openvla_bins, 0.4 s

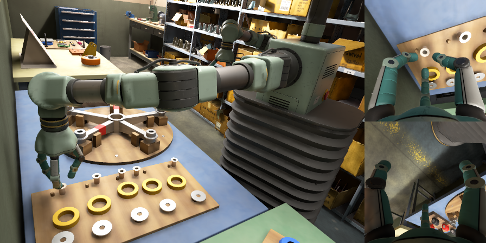R 198 -221 1295, -12 90 42, -66 24 -71, 142, tips 0 -82 147, 71 41 147, -71 41 147. L -320 147 662, -12 90 42, 71 -22 67, 36, tips 0 26 147, 22 -13 147, -22 -13 146. Base. Camera 523, 12 -90 -42

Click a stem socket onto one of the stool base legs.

128 128 128 128 128 128 255 128 128 128 128 128 128 128 128 128 128 130 128 128 128 128 64 128 128 128 128 128 128 128 128 128 128 128 128
